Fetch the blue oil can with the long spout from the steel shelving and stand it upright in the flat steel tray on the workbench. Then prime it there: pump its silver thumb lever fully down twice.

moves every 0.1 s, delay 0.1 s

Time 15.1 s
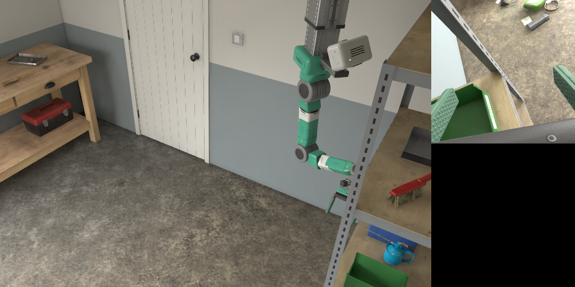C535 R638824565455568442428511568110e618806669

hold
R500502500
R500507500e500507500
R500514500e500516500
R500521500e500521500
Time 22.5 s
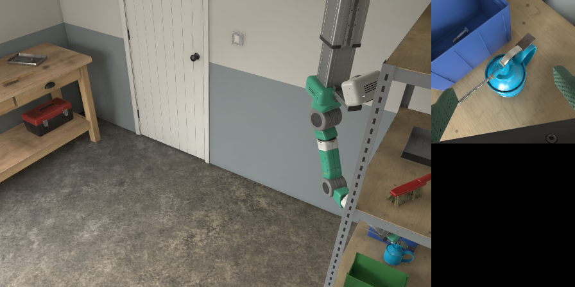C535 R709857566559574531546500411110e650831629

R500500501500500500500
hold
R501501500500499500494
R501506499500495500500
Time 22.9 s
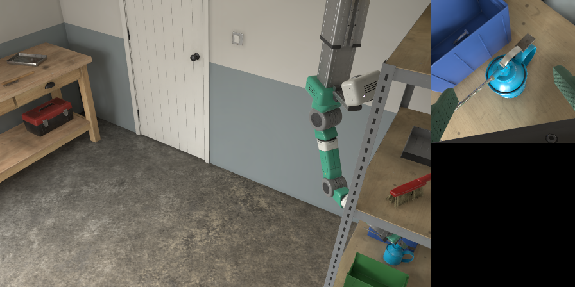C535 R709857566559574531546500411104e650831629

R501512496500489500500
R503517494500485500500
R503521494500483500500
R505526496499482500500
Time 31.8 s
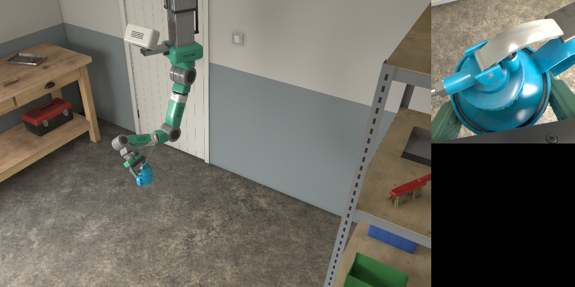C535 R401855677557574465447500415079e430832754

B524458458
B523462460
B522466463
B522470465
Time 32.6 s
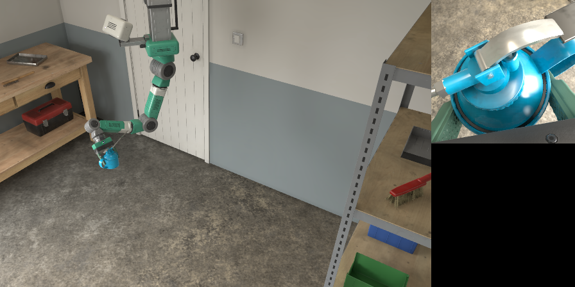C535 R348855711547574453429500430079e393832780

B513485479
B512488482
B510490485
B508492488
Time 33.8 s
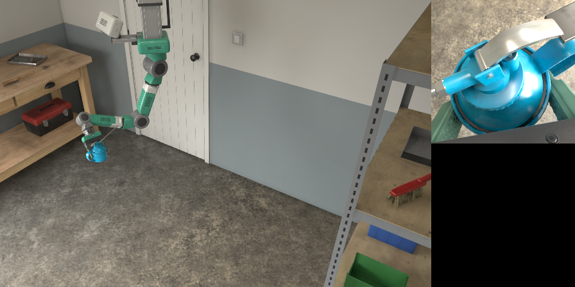C535 R329855725542575449423500437079e381832789

hold
R500497500
R500491500e500492500
R499485500e500484500
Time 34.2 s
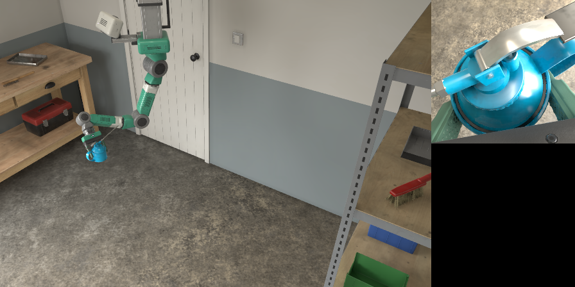C535 R329854725542574448423500437079e381831789

R499480500e500479500
R500476500e499479500
R500472500e499478499
R499474500e499478499
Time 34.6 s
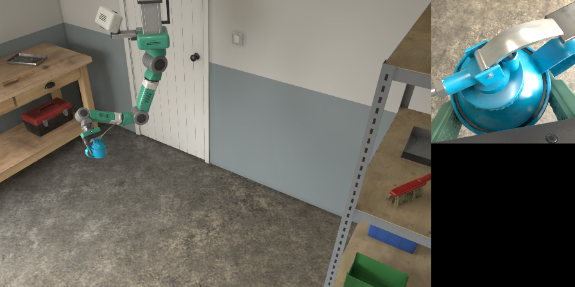C535 R329847725542574448423500437079e381824789

R500477500e499479500
R500480500e500479500
R500480500e500479500
R500478500e500479500
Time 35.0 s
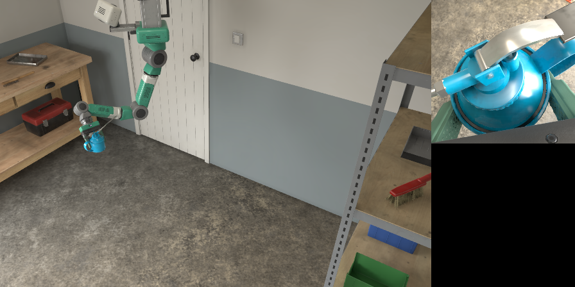C535 R329837725542574448423500437079e381815789

R499477500e500479500
R499478500e499479500
R500479500e500480500
R500479500e500480500
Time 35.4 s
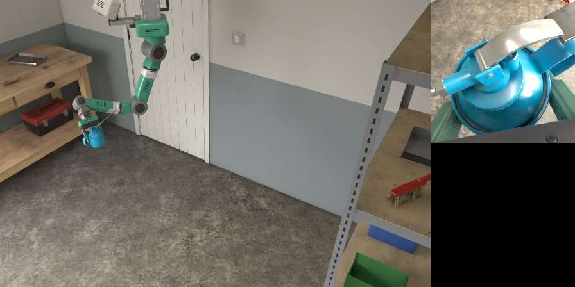C535 R329826725542574448423500437079e380804789

R500480500e500480500
R499480500e500480500
R500481500e500480500
R500479500e500479500
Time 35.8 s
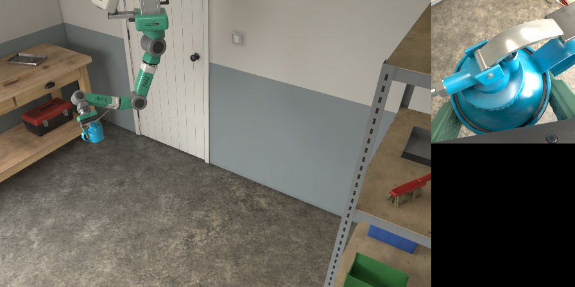C535 R329819725542574448423500437079e380797789

R500480500e500479500
R499485500e501480501
R500491500e501487501
R500496500
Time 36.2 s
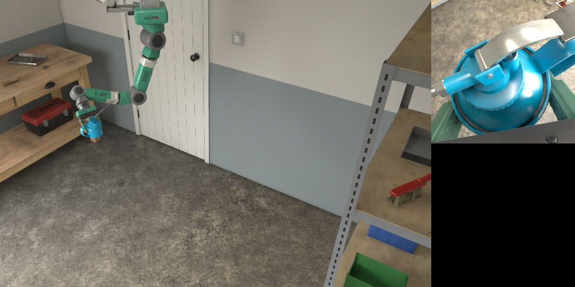C535 R329811725542574449423500437079e381789789

hold
hold
hold
hold
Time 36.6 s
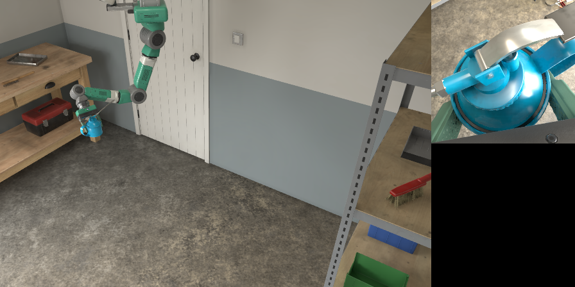C535 R329811725542574448423500437079e381788789

hold
B502499498
B504497494
B506494491
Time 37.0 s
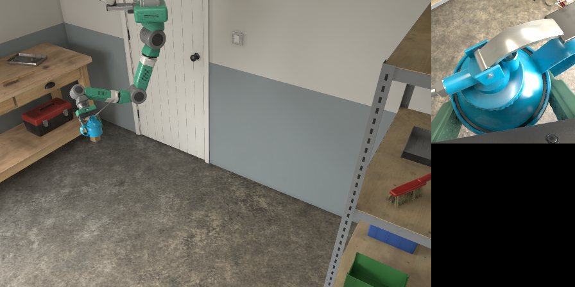C535 R328810725542574448422500437079e380788790

B508492488
B511490484
B513488481
B516486478
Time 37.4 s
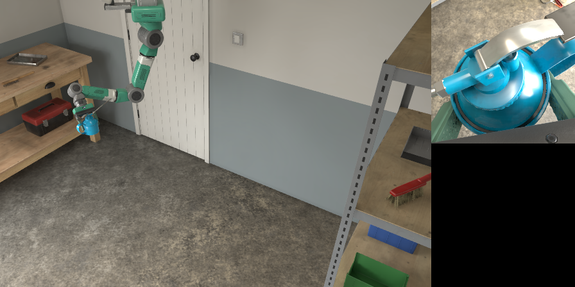C535 R322810731540574447420500440079e376788793

B519484475
B521482472
B524481469
B528479466
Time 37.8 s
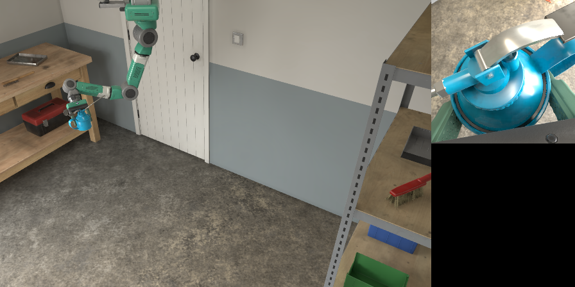C535 R305811745536574444415500447079e362788804

B531477464
B534476461
B538476459
B542475456
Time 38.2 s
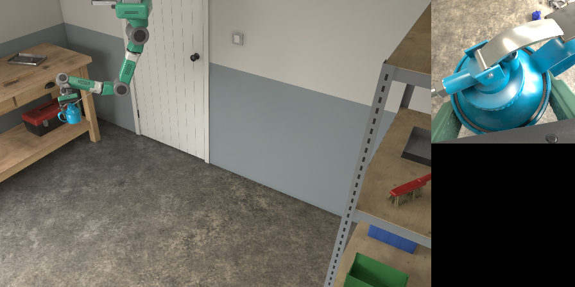C535 R283810765529574440410500457079e346788818

B545475455
B550474452
B553475451
B556476449
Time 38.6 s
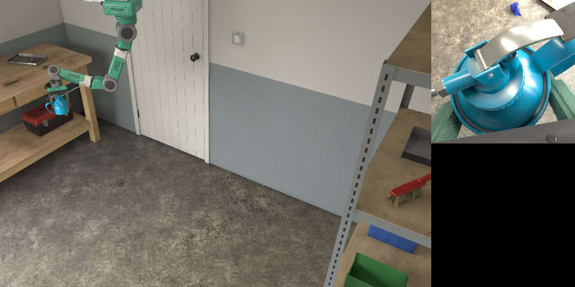C535 R259810789521574437405500468079e330788831

B560477447
B563479447
B566481445
B568483444
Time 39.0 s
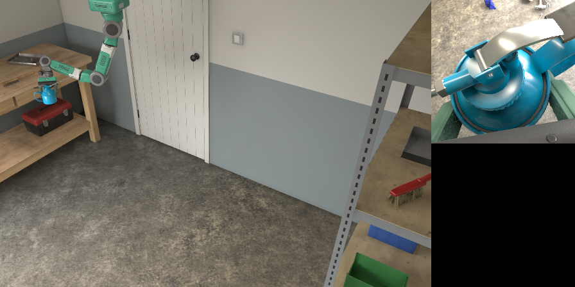C535 R225810826509574434401500486079e300788858

B570486444
B573489443
B574492442
B575495442
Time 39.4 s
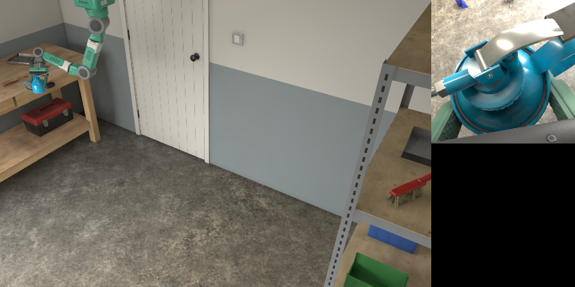C535 R199810858499574433400500501079e280788875

B574498443
B574501443
B574505443
B572508444
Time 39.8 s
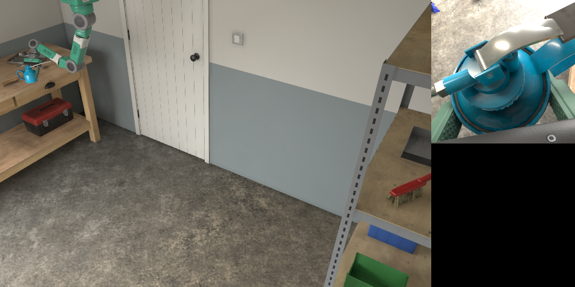C535 R168810902486574435402500521079e247788905

B571511443
B567514445
B565516447
B562517448
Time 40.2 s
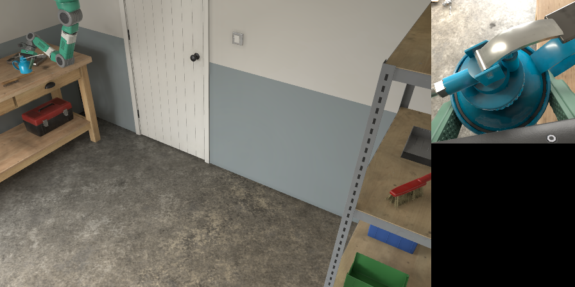C535 R145810938475574438407500537079e224788927

B559519449
B555521452
B552523453
B548523455
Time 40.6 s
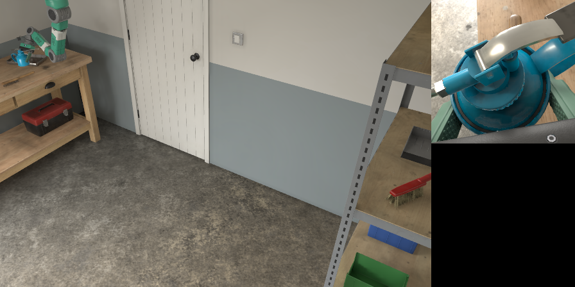C535 R129810970466574443414500551079e205788945

B544522456
B540522459
B536522462
B533521464
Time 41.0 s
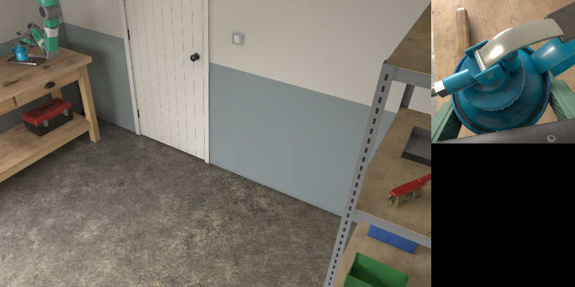C535 R118810995459574447421500562079e191788960

B529520467
B526519470
B523517473
B519515476
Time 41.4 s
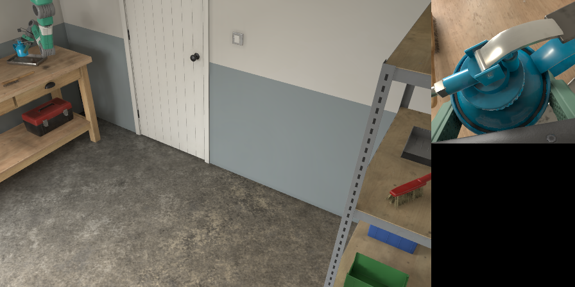C535 R112810999454574451427500568079e183788968

B516514479
B513512482
B511510485
B509507488
